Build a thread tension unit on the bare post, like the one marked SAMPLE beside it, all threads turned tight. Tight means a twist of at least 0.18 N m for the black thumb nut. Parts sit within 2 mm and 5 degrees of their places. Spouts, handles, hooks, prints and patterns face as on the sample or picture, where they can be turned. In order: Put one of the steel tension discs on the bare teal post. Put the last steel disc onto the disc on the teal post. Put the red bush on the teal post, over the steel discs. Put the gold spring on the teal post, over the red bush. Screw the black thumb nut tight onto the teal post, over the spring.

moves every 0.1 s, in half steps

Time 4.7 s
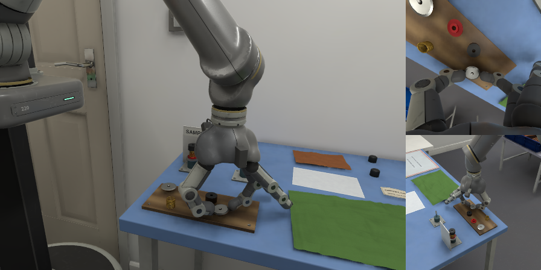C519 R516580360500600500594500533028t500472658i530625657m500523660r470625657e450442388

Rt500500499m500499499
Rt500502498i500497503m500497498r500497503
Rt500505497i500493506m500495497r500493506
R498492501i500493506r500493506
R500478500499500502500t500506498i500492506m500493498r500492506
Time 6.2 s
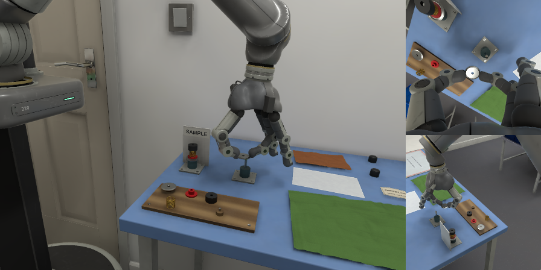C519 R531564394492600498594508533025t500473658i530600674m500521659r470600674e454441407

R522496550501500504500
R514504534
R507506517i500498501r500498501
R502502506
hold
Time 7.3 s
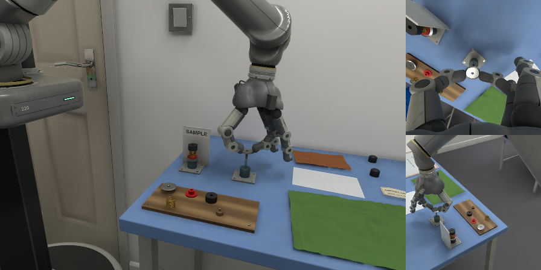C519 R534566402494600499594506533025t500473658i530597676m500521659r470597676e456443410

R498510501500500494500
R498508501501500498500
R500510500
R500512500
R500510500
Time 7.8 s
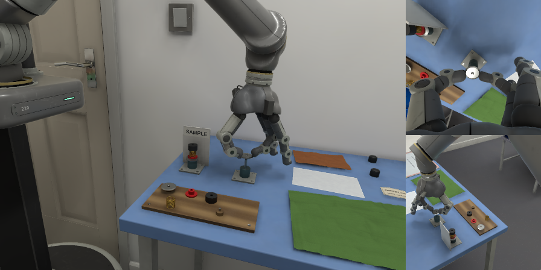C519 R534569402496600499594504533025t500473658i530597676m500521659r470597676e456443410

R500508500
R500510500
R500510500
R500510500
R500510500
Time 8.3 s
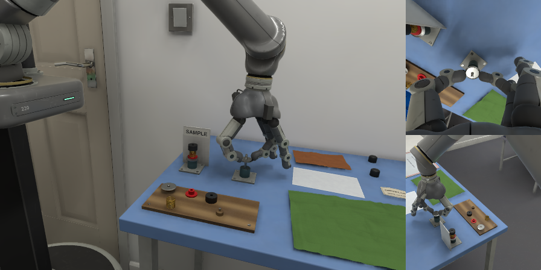C519 R534572402496600499594504533025t500473658i530597676m500521659r470597676e457444410

R500512500
R500510500
R500508500
R501510502
R501510502
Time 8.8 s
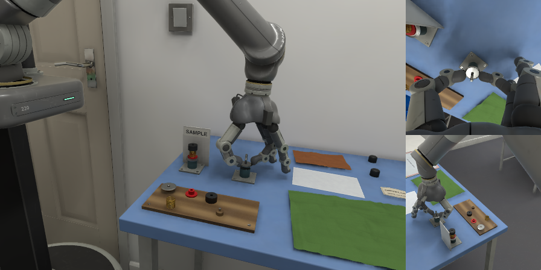C519 R534575402496600499594504533025t500473658i530597676m500521659r470597676e458446410

R498510501
R498508501t500502499m500497499
Rt500499500m500501500
R501502502t500498500m500502500
Rt500497500m500503500
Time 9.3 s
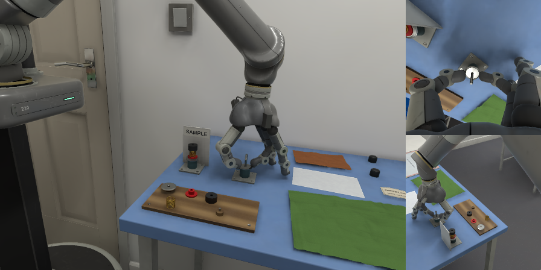C519 R534576403496600499594504533027t500472658i530597676m500522659r470597676e459446410

Rt500496500m500504500
R499500498t500498500i500514492m500504500r500514492
Ri500517490r500517490
Ri500516490m500502501r500516490
R500496500i500514490m500502501r500514490
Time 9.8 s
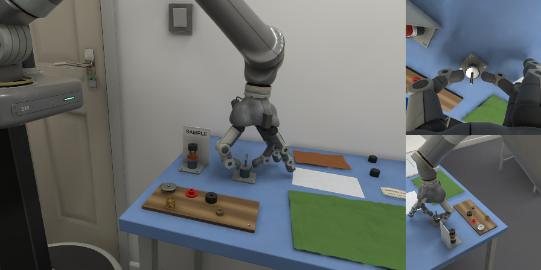C519 R534576402496600499594504533034t500469658i530613666m500526660r470613666e459446410

R500482500i500512491r500512491
R498464499i500509492r500509492e486482508
R486446494
R468440484499500498500i500503497r500503497
R439458467
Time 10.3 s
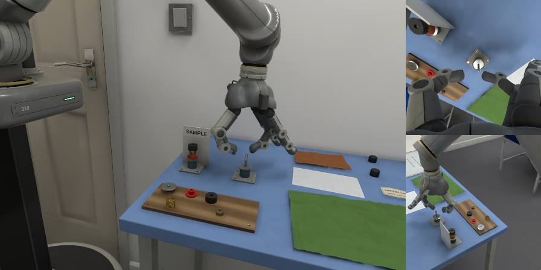C519 R529564400497600499594503533035t500469658i530620661m500528660r470620661e453439410

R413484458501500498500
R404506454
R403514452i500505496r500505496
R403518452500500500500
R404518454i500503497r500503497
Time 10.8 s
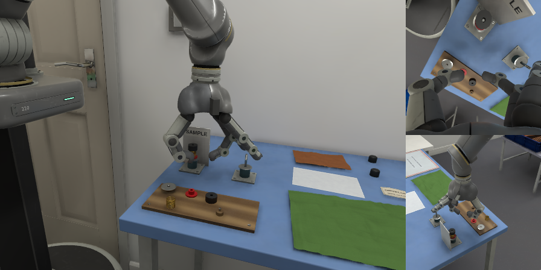C519 R502567387499600500594501533035t500469658i530625657m500528660r470625657e438427404

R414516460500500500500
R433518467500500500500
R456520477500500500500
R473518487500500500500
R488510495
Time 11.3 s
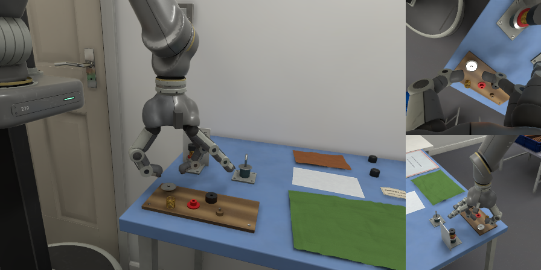C519 R488572380500600500594500533035t500469658i530625657m500528660r470625657e432424400

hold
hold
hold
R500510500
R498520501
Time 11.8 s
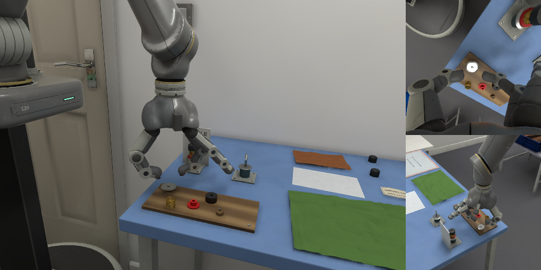C519 R488573380500600500594500533035t500469658i530625657m500528660r470625657e432424400

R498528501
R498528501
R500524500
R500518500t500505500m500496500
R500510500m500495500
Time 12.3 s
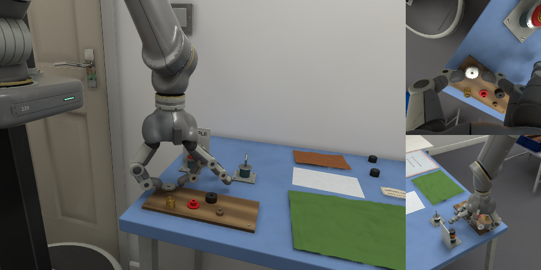C519 R488580380500600500594500533031t500471658i530625657m500526660r470625657e437428398

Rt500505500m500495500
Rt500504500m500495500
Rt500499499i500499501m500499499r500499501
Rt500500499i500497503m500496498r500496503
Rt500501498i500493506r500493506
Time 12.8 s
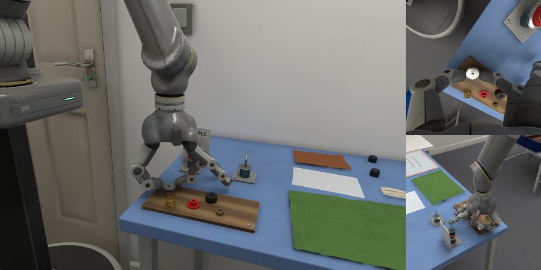C519 R488580380500600500594500533025t500473658i530624658m500522660r470622659e437428398

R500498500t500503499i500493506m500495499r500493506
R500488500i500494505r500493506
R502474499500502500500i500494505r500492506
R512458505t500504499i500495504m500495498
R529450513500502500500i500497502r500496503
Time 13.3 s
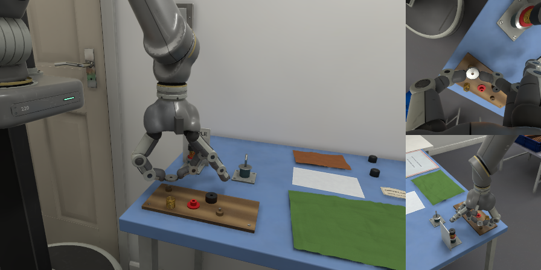C519 R490573381500600500595500532025t500474658i530614666m500522660r470612667e434425400

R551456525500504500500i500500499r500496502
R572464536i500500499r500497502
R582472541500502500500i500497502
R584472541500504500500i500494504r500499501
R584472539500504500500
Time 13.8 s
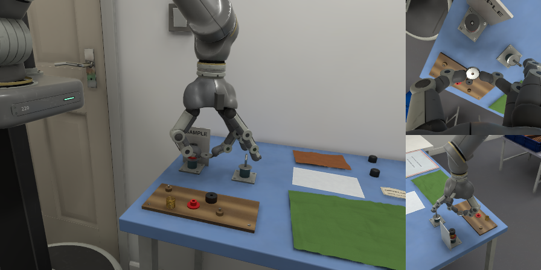C519 R510563391500600500596500529025t500474658i530610668m500522661r470609669e438427405

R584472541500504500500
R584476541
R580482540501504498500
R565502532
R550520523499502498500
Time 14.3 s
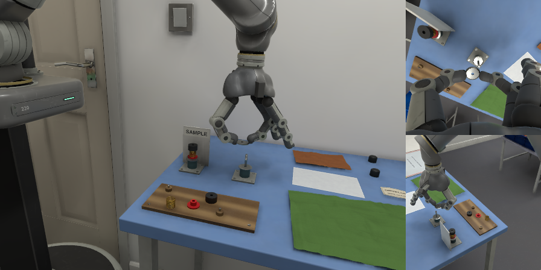C519 R531560402500600500597500526025t500474658i530608669m500522661r470608670e448435410

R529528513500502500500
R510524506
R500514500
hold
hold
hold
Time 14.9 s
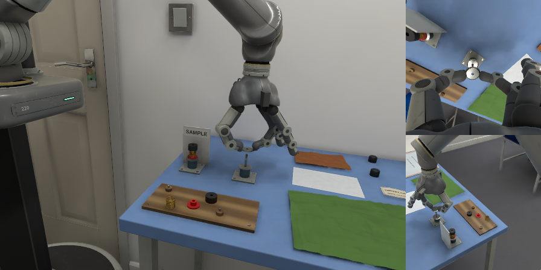C519 R534565403500600500597500525025t500474658i530608669m500522661r470608670e453439410

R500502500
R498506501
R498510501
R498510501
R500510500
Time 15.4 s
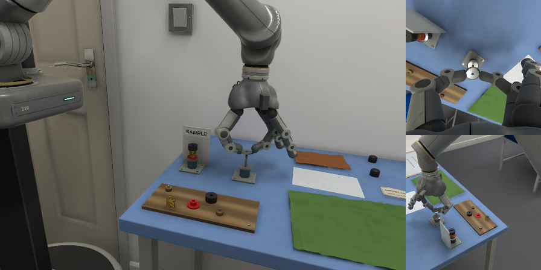C519 R533567403500600500597500525025t500474658i530608669m500522661r470608670e453440410

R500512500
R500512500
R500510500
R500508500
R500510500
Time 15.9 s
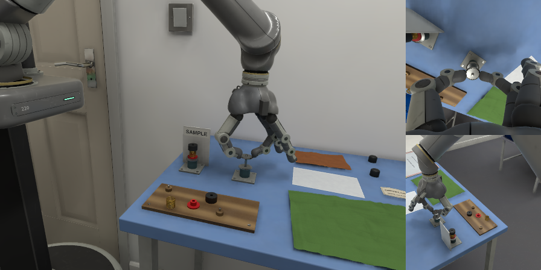C519 R533570403500600500597500525024t500474658i530608669m500522661r470608670e455441410

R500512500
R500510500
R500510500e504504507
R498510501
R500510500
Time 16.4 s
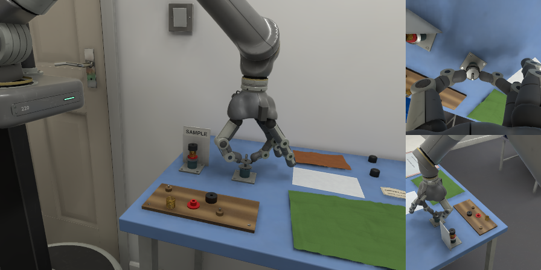C519 R533573403500600500597500525024t500474658i530608669m500522661r470608670e456443411

R499510498
R500510500
R500510500
R500508500t500501500m500497499
R500506500t500500499m500499500
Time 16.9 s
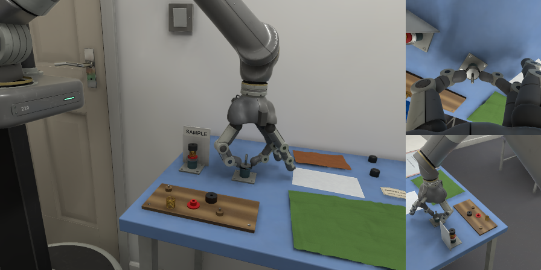C519 R533575403500600500597500525024t500474658i530608669m500522661r470608670e457444411

Rt500498500m500502500
Rt500497500m500503500
Rt500496500m500505500
Rt500497500i500506496m500505500r500506496
Ri500511492r500511492
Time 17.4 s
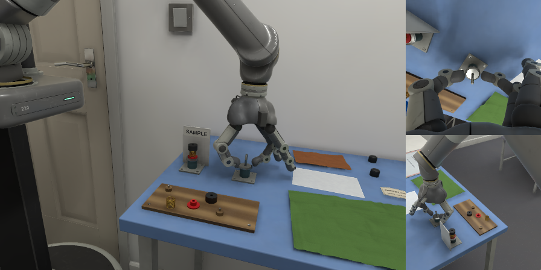C519 R533576403500600500597500525033t500471658i530610668m500527661r470611668e457444411

Ri500513491r500513491
R500492500i500511492r500510492
R500478500t500502500i500507494m500498499r500507494
R495462495t500503500m500497499r500503497
R487448491t500504499i500499501m500494498r500500499
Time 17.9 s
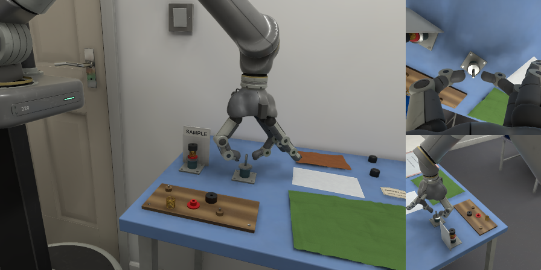C519 R533570402500600500597500525031t500472658i530621660m500526660r470622659e455442411

R470452475t500501500i500503497m500499500r500502498
R446470457500502500500t500502500i500502498m500497499r500502498
R430494445t500499500i500503497m500499500r500505495
R425512442t500501499i500502498m500496499r500503497
R425522442t500501500i500505496m500501501r500505496
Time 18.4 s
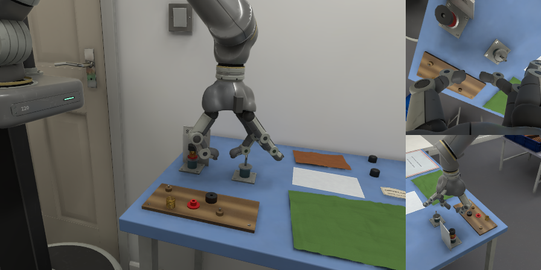C519 R516566389501600500597499524025t500473657i530620661m500522659r470619662e444432406

R428524443
R435522448
R446522457r500504496
R460522470
R476518482r500503497
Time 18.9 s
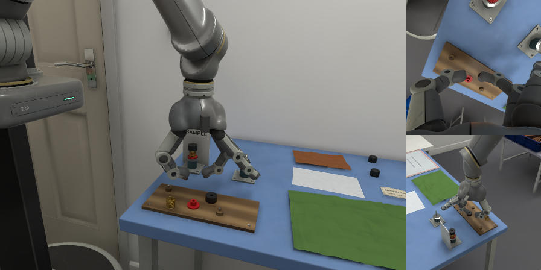C519 R502572378500600500597500524026t500474658i530625657m500524660r470621660e439429399

R490512493r500504496
R495506497r500503497
Rr500505496
R500500500
Rr500503497
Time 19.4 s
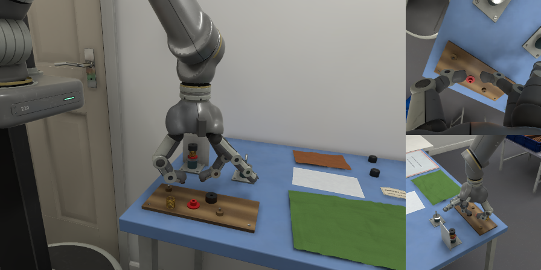C519 R501573377500600500597500524026t500474658i530625657m500524660r470625657e440429399

R501500498500496500500
R500498494500492500500
R502498491500484500500
R501496489500472500500
R502496485500462500500
